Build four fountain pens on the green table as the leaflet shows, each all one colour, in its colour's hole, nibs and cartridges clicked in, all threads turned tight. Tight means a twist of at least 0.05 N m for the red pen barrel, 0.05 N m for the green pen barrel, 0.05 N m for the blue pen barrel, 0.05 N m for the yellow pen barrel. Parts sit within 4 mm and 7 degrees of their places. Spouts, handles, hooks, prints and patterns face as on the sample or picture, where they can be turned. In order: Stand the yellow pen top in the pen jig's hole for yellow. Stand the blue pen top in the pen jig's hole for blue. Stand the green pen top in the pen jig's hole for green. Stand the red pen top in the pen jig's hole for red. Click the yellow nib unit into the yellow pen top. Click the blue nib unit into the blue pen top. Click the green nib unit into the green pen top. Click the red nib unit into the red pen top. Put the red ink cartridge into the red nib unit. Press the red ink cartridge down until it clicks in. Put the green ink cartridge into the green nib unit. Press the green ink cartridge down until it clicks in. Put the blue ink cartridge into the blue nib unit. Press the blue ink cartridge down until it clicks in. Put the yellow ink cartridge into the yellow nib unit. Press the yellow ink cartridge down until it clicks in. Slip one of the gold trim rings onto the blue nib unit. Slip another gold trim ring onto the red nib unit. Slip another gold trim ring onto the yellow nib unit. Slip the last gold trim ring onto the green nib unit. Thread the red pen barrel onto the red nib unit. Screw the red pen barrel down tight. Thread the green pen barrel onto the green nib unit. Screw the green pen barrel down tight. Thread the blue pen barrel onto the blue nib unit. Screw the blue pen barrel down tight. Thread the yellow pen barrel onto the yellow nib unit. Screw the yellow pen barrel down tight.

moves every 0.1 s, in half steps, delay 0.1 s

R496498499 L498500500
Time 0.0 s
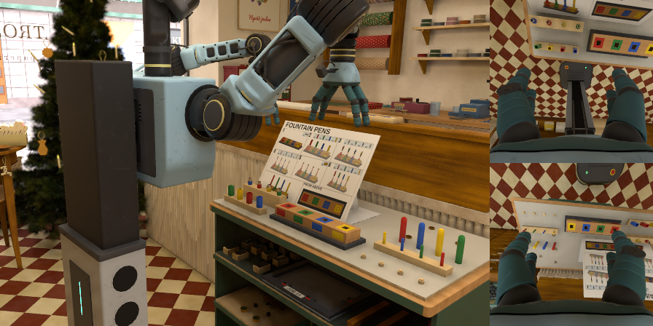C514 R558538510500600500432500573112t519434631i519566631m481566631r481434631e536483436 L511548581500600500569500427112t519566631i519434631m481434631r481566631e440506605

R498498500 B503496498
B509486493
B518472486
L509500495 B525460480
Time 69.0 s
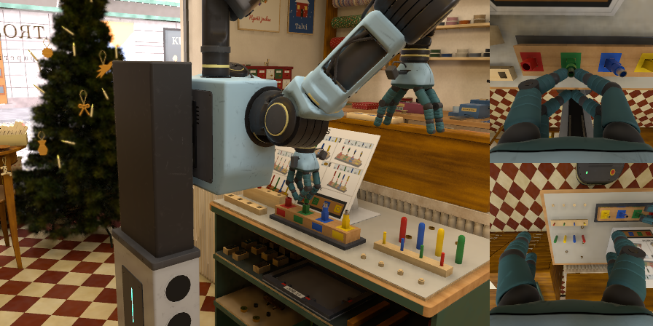C514 R593538488500600500439500579112t519434631i519566631m481566631r481434631e563483418 L544601548500600500561500421006t518511630i519488631m481493629r481507629e491519596

L496522499m500504499r500496499
L496526501t500496499
L498528502i500507498
L498526502t500496499
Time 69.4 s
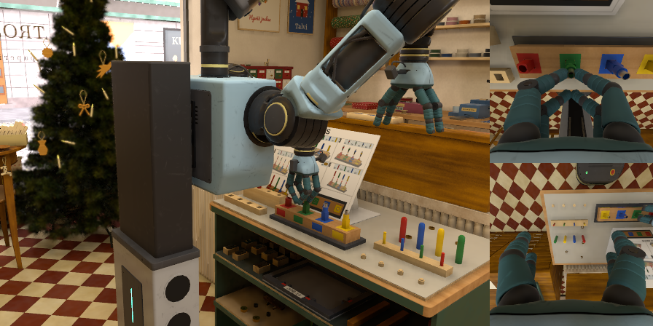C514 R592537488500600500439500579112t519434631i519566631m481566631r481434631e563483418 L544602548501600501561500421006t518510630i519488630m481494630r481507630e491520596

hold
hold
L497510504t500498500i500504500m500502499r500498499
L497500504t500500501i500500501m500500499r500500499e498496500
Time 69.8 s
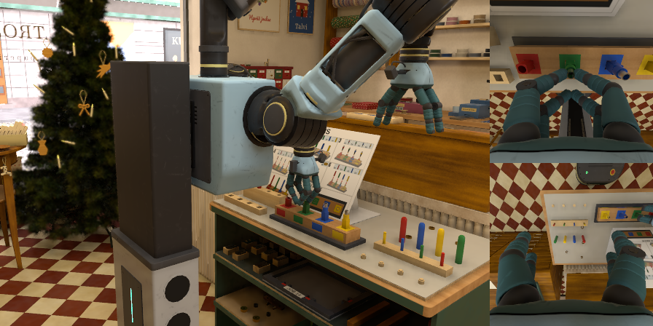C514 R592537488500600500439500579112t519434631i519566631m481566631r481434631e563483418 L544602548502600502561500421006t518510629i519488629m481494630r481507630e491520595

L498498502t500502500i500498500m500498500r500502500
L498496502t500504500i500496500m500496500r500504500
L496486499t500510500i500490500m500488501r500512501
L496474501t500512501i500488501m500488501r500512501
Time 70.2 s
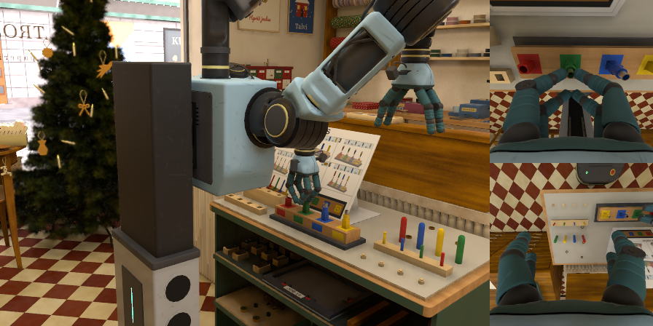C514 R593538488500600500439500579112t519434631i519566631m481566631r481434631e563484418 L545602548500600501561500421011t518513630i519485629m481491630r481509630e491519595

L490460511t500508501i500491501m500490501r500510501
L482458526t500503501i500499501
L468468554
L453482584m500498500r500502500
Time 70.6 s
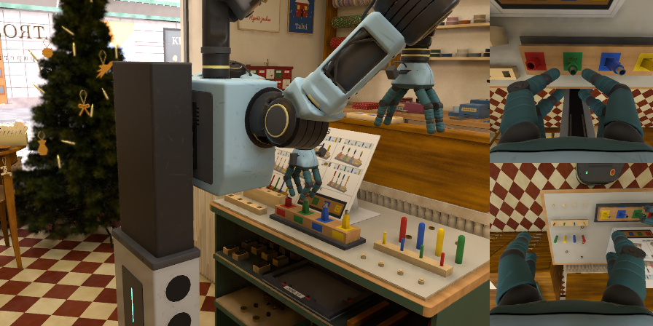C514 R593538488500600500439500579112t519434631i519566631m481566631r481434631e563483418 L543596551500600500561500421029t518522631i519477631m481480631r481520631e486516598

L437494612
L426498630e376506546
L420500640e369510537
L420500642e369516527
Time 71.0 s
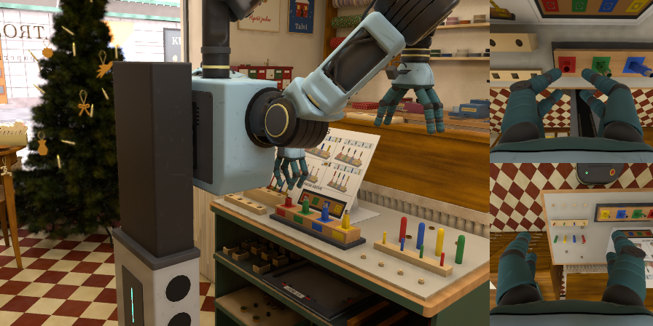C514 R593538488500600500439500579112t519434631i519566631m481566631r481434631e563483418 L533594569501600500561499421027t518522631i519478631m481478631r481522631e466517606

L420500642e374520516
L420500640
L426502630
L434504617
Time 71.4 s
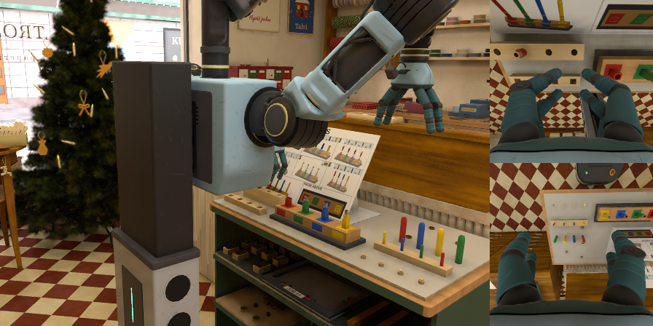C514 R593537488500600500439500579112t519434631i519566631m481566631r481434631e563483418 L520594593501600499561499421027t518522631i519479631m481478631r481522631e445521608

L450512590
L464524561
L481542532
L492554515
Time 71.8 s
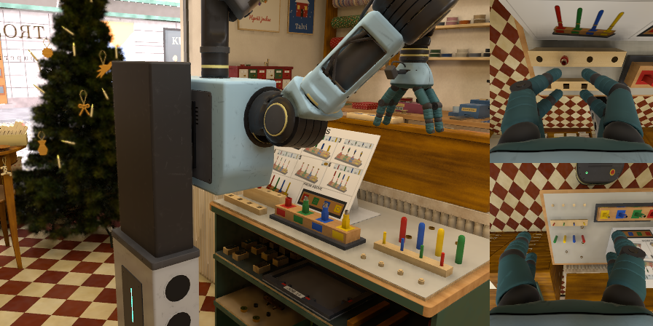C514 R593537489500600500439500579112t519434631i519566631m481566631r481434631e563483418 L512597608500600499561499421027t518522631i519479631m481478631r481522631e437525607

L495552503
L498540500
L498524498
L498514498
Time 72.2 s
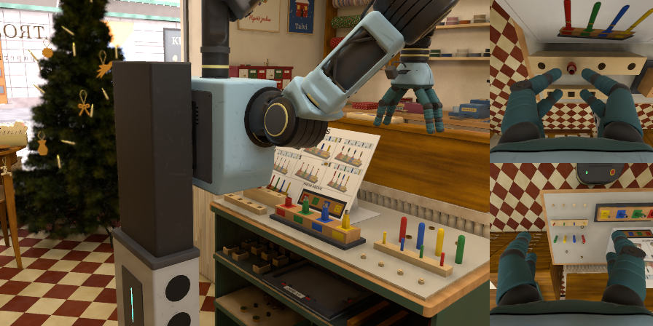C514 R593538489500600500439500579112t519434631i519566631m481566631r481434631e563483418 L511605609500600500561500421027t518522631i519479631m481478631r481522631e439526607

L498508498
hold
hold
hold
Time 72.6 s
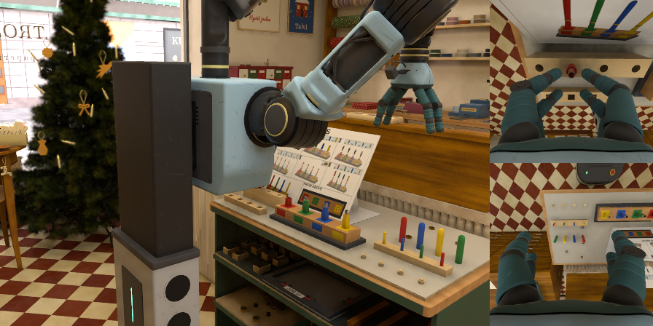C514 R593538489500600500439500579112t519434631i519566631m481566631r481434631e563483418 L511607609500600500561500421027t518522631i519479631m481478631r481522631e439527607

hold
Lt500489500i500511500m500511500r500489500
L498496500t500497499i500504499m500504499r500496499
L498498500t500496500i500503500m500503500r500497500
Lt500495500i500504500m500504500r500496500
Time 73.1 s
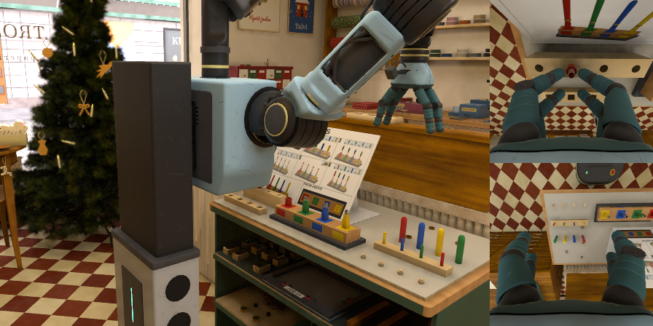C514 R593538489500600500439500579112t519434631i519566631m481566631r481434631e563483418 L511607609500600500561500421016t518516631i519484631m481484631r481516630e439527607

Lt500496501i500503501m500503501r500497501
L498500498t500495500i500504500m500504500r500496500
Lt500499500i500502500m500502500r500498500
Lt500496498i500505498m500504498r500496498
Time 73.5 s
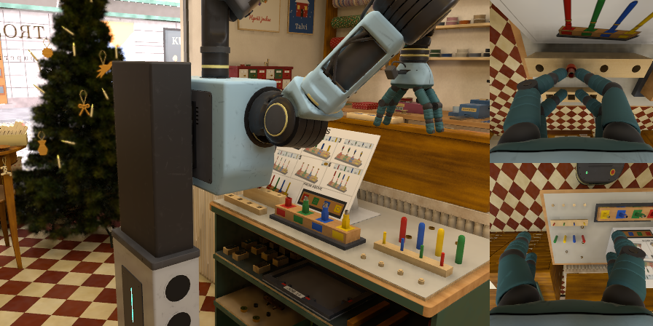C514 R593538488500600500439500579112t519434631i519566631m481566631r481434631e563483418 L511607609500600500561500421009t518512631i519487631m481487631r481513631e439527607

Lt500495498i500508497m500507497r500493497
L498498498
L498488498t500495498i500508497m500505498r500495498
L498474498
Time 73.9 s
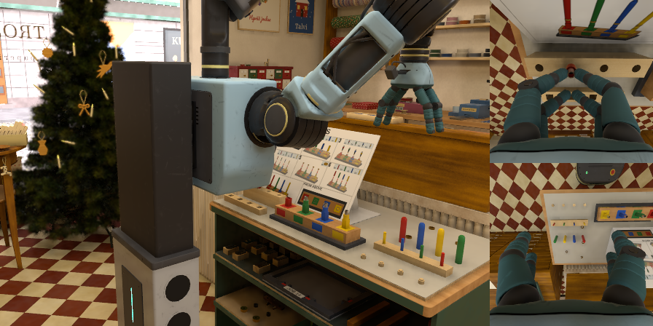C514 R593538489500600500439500579112t519434631i519566631m481566631r481434631e563483418 L511606609500600500561500421007t518511631i519488631m481493628r481507628e439527607

L500446500
L500422500
L501404496
L504400486
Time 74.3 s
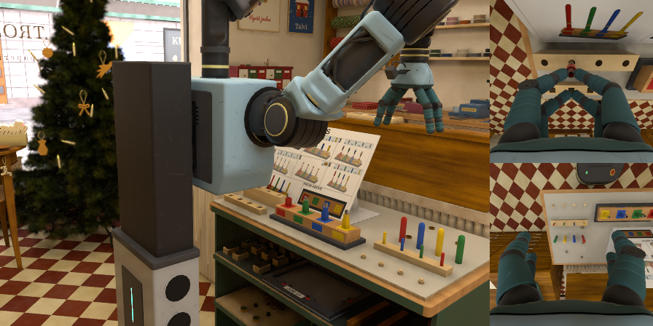C514 R593538489500600500439500579112t519434631i519566631m481566631r481434631e563483418 L511595609500600500561500421006t518511630i519488631m481493628r481507628e436525607

L511414469
L522436447
L537464417
L551482392
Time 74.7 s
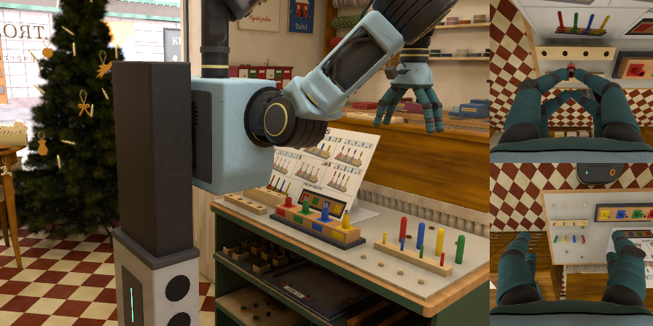C514 R593537489500600500439500579112t519434631i519566631m481566631r481434631e563483418 L515583601500600500561500421006t518511630i519488631m481493628r481507628e439521607

L557494373
L561498366e599468501
L559500365e606468494
L555500373e607470486
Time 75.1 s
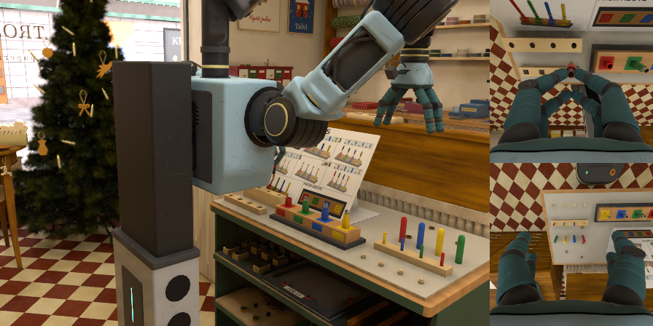C514 R593538489500600500439500579112t519434631i519566631m481566631r481434631e563483418 L524583583500600501561501421006t518511630i519488631m481493628r481507628e450518607

L547502392e593480484
L537506415e575488483
L522510445e548496489
L510514471
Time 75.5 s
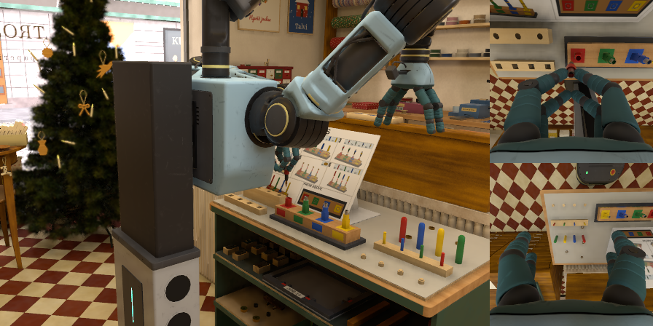C514 R593538488500600500439500579112t519434631i519566631m481566631r481434631e563483418 L532583565499600501561501421006t518511630i519488631m481493628r481507628e469513604

L504514488
L499512496
hold
L498502500
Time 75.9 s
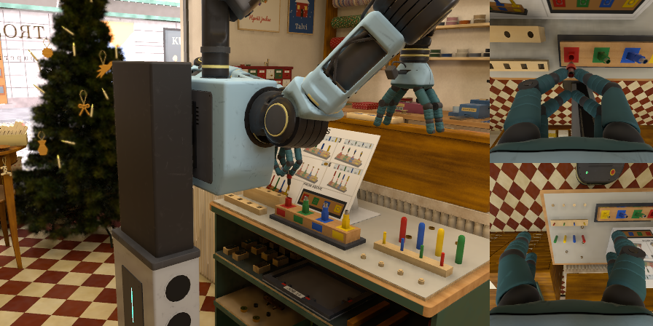C514 R593538488500600500439500579112t519434631i519566631m481566631r481434631e563483418 L532586563500600500561500421006t518511630i519488631m481493628r481507628e470514604

hold
hold
L498500500
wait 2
L500512500t500493498i500512495m500506498r500494498
L500526500t500491496i500515493m500509496r500491496
L500542500
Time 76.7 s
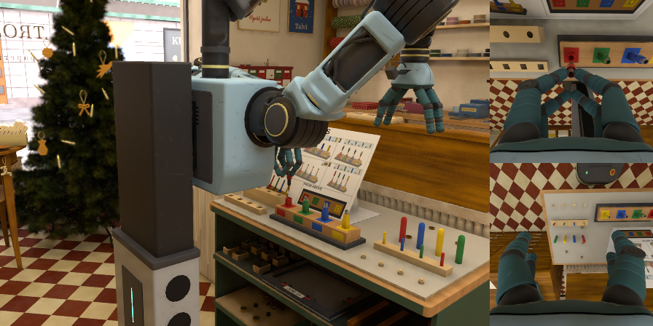C514 R593538488500600500439500579112t519434631i519566631m481566631r481434631e563483418 L533587563500600500561500421006t518510631i519488630m481494628r481506628e471515604

L498550500t500492497i500513494m500507497r500493497
L498556500t500496499i500508497m500502500r500498500
L498556500t500497499i500507497m500500501r500500501
L498550500i500506498
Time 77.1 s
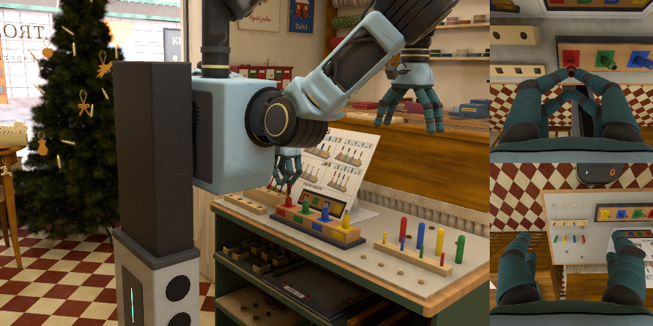C514 R593538488500600500439500579112t519434631i519566631m481566631r481434631e563483418 L533595563500600500561500421005t518511631i519489630m481493629r481507629e473519604

L496540499
L496530499m500501499r500499499
L498526498
L498524500t500495499i500508498m500502499r500498499
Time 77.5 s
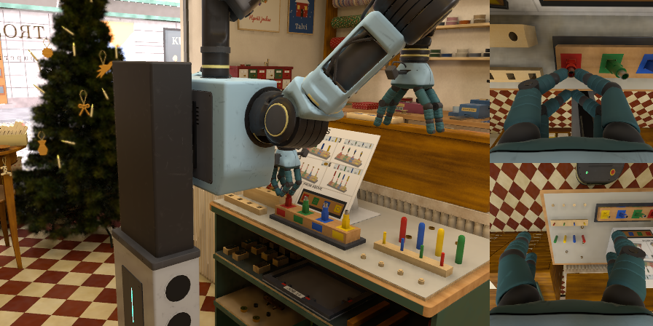C514 R593537488500600500439500579112t519434631i519566631m481566631r481434631e563483418 L533601563500600500561500421006t518510630i519489630m481493629r481507629e474521605

L498528502i500507498
L498526502t500495499m500502499
hold
hold
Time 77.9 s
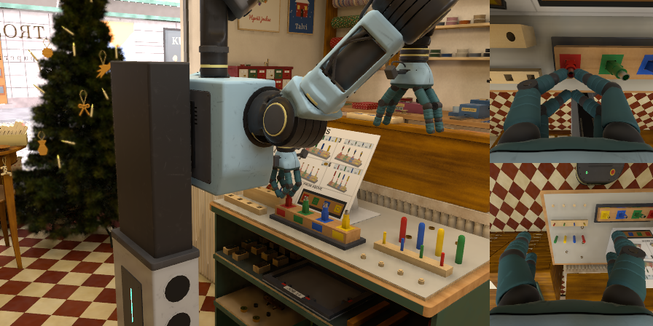C514 R592537488500600500439500579112t519434631i519566631m481566631r481434631e563483418 L533602563502600501561500421005t518510630i519488630m481493629r481507629e474521604

hold
R506510503t500512500i500488500m500488500r500512500 L497510504495500503500t500498499i500504499m500501499r500499499e502498498
R512522502500498500500 L497498504t500501500i500501500m500500501r500499500
R520538499500496500500t500511500i500489500m500489500r500511500 L497496504t500502500i500498500m500498500r500502500
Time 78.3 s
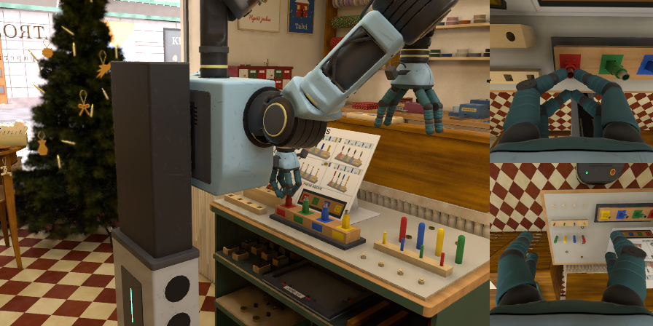C514 R593538488500600500439500579104t519440632i519561632m481561632r481439632e563483418 L533602563502600501561500421006t518510630i519488629m481493629r481507629e474521604

R527550496500494500500t500510499i500490499m500490499r500510499 L498496502t500504500i500496500m500496500r500505500
R529556492500492500500t500511500i500490500m500490500r500510500 L498486500t500511501i500488501m500488501r500512501
R528558490500492500500t500511500i500489500m500489500r500511500 L496470497t500513501i500486501m500487501r500513501
R527558492t500512500i500489500m500489500r500511500 L496440497i500491501m500489501r500511501
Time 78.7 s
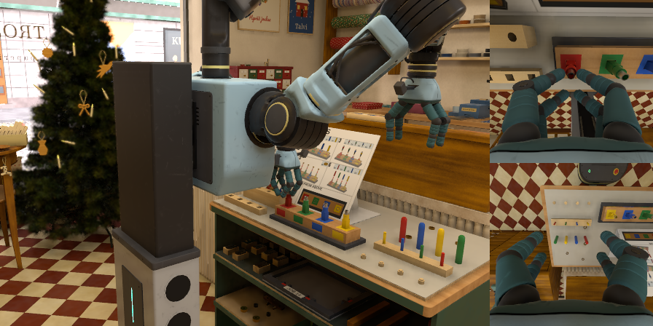C514 R598547488500600500436500577078t519454631i519548631m481548631r481452631e566486418 L533601563501600500561499421020t518517630i519481630m481486630r481514630e473520604

R527558492500494498500t500511500i500489500m500489500r500511500 L496418501t500504500i500498501m500494501r500506501
R529560492500494498500t500512500i500489500m500489500r500511500 L488416510m500497501r500503501
R529560492500492498500t500512500i500489500m500489500r500511500 L476428525m500498501r500502501
R529560492500492498500t500512500i500488500m500488500r500512500 L452448549t500499500
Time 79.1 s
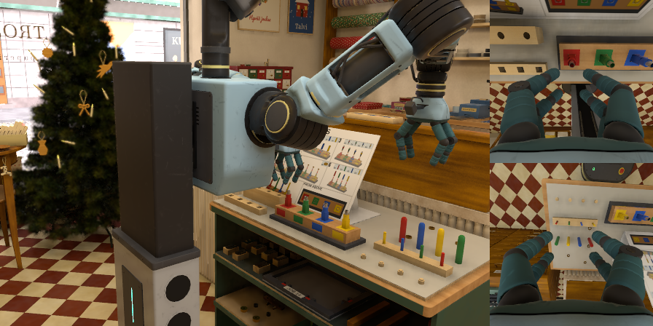C514 R604558486500600500433500574048t519470631i519534632m481534632r481466632e570490419 L532587565501600500561499421031t518524631i519476631m481478631r481522631e468515605

R529560492500492498500t500511500i500488500m500488500r500512500e525524508 L430464574
R529558494500494500500t500506500i500489500m500489500r500511500e527526508 L410472600
R529558494500494500500t500504500i500494500m500494500r500506500 L399474610
R529558494500494498500t500504498i500494498m500494498r500506498 L401476608
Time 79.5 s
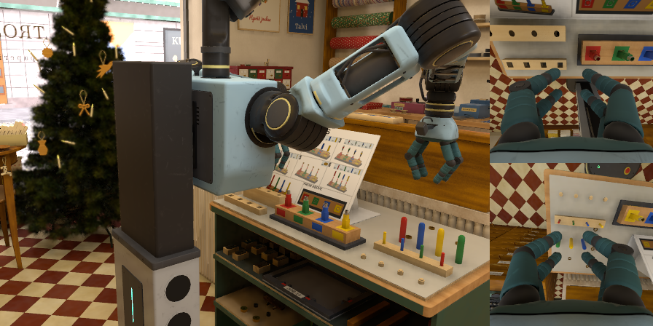C514 R609569485499600500430500571026t519480631i519522632m481522632r481478632e574494420 L519581579501600499561499421030t518523631i519477631m481477631r481523631e447518607

R529560492500494498500t500501500i500498500m500498500r500502500 L409478598
R531560493500494498500 L430484574
R532560491500492500500 L452488551
R531560493 L474494526
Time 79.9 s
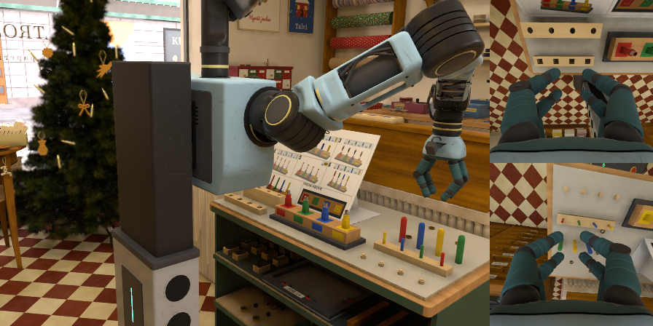C514 R615579484499600500427500569023t519481631i519520631m481520631r481480631e578497422 L506578593501600499561498421030t518523631i519477631m481477631r481523631e430524605

R527562492500494498500
R523564493500494498500
R517566494 L498500500
R513568496
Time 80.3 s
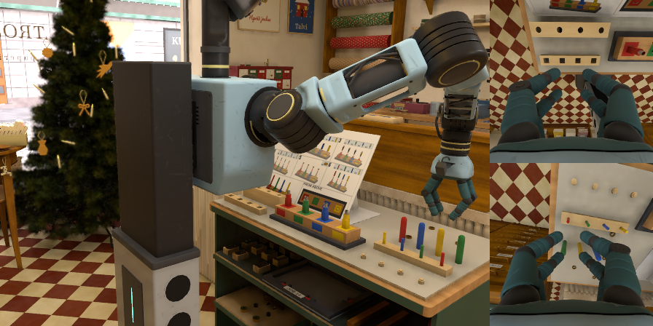C514 R619590483500600500425500566023t519481631i519520631m481520631r481480632e582501426 L505578595501600499561499421030t518523631i519477631m481477631r481523631e428524604

R507570497
R505572497
R500572498
R498570498
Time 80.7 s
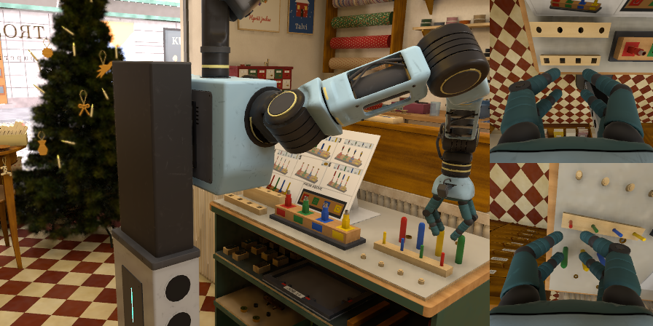C514 R620602483500600499425500566023t519481631i519520631m481520631r481480632e585505430 L505578595500600500561499421030t518523631i519477631m481477631r481523631e429524604

R498564500
R498550500
R498536500
R498522498
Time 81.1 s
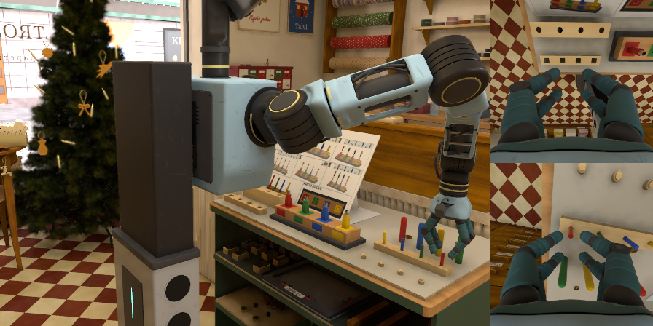C514 R620612483500600500425500566023t519481631i519520631m481520631r481480632e587509433 L505578595500600500561499421030t518523631i519477631m481477631r481523631e429524604

R498514498e504514499
Re502510498
hold
R498500500
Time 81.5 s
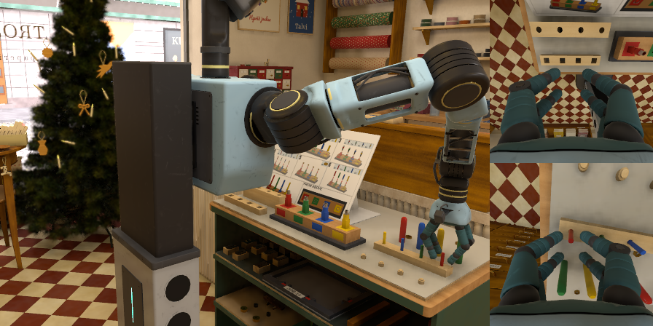C514 R620614483500600500425500566023t519481631i519520631m481520631r481480632e588510433 L505578595500600499561499421030t518523631i519477631m481477631r481523631e429524604

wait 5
R498498498
hold
hold
R498498498500498500500t500506500i500494500m500494500r500506500
R498496500
R500498500t500506500i500494500m500494500r500506500
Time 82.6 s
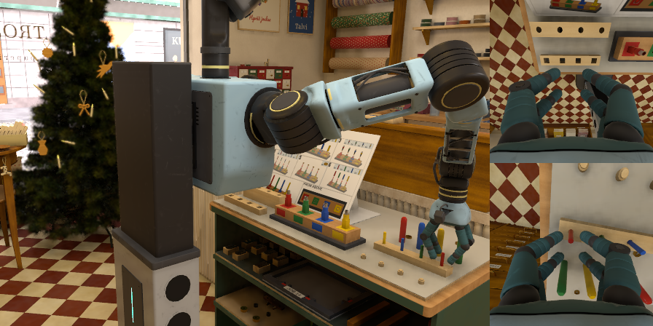C514 R620614483500600500424500565018t519483631i519518632m481518632r481482632e588510433 L505578595500600499561499421030t518523631i519477631m481477631r481523631e429524604

Rt500506500i500494500m500494500r500506500
Rt500506500i500494500m500494500r500506500
Rt500506500i500494500m500494500r500506500
Rm500494500r500506500
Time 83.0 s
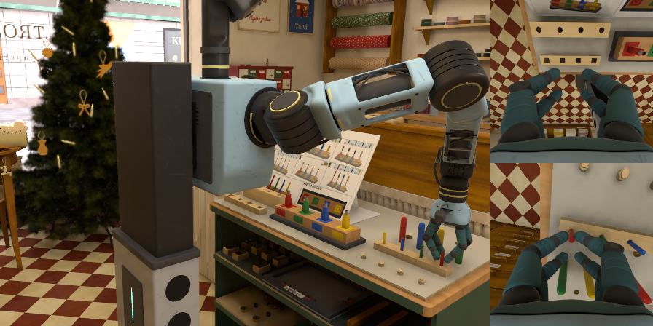C514 R621613483500600500424500565005t519490632i519512632m481511632r481489632e588510433 L505578595500600499561499421030t518523631i519477631m481477631r481523631e429524604

Rt500502499i500497499m500496499r500504499
Rt500503499i500495498
Rt500503498
R498496498m500499499r500501499
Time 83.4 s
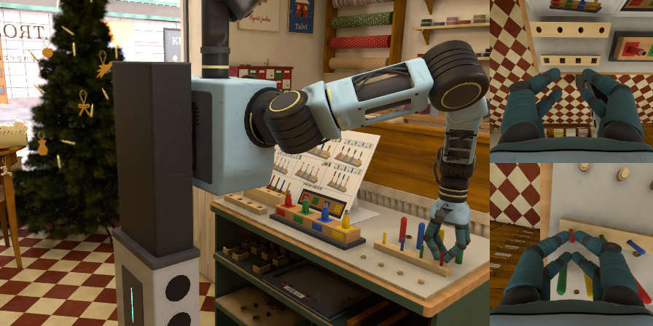C514 R621613483500600500424500565004t519491632i519511632m481507631r481493631e588510433 L505578595500600499561499421030t518523631i519477631m481477631r481523631e429524604

R498490498
R498486498
R498486500
R498490500
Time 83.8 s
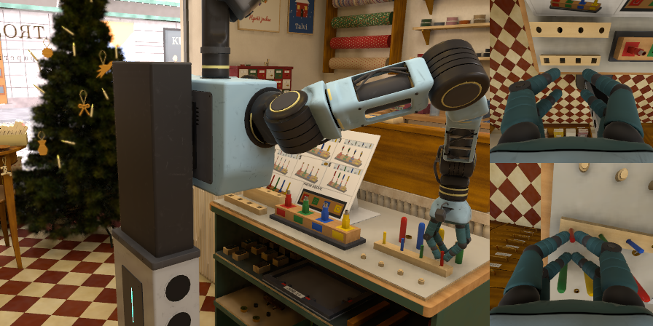C514 R621612483500600500424500565004t519491631i519511632m481507631r481493631e587509432 L505578595500600499561499421030t518523631i519477631m481477631r481523631e429524604

hold
R498496498
hold
hold
